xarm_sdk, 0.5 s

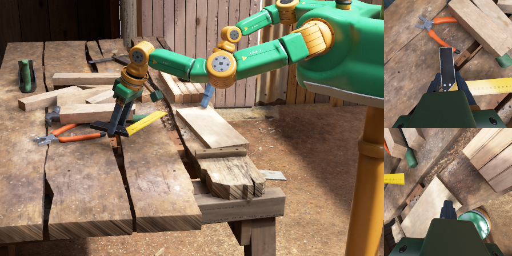R 438 52 34, 11 46 -88, 3 -89 -46, 0. L 502 398 62, 37 4 -93, 9 -100 -1, 35. Camera -412 1459 655, 49 -78 -39, -84 -54 1
right.set_servo_cartesian([438.1, 52.5, 34.0, -152.1, -6.4, -1.6])
right.set_gripper_position(0)
left.set_servo_cartesian([502.3, 398.2, 61.8, -179.4, -21.7, 4.7])
left.set_gripper_position(376)

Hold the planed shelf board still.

right.set_servo_cartesian([437.4, 52.7, 30.9, -152.3, -6.2, -1.5])
left.set_servo_cartesian([495.5, 377.3, 83.7, -179.8, -21.9, -4.1])
left.set_gripper_position(0)
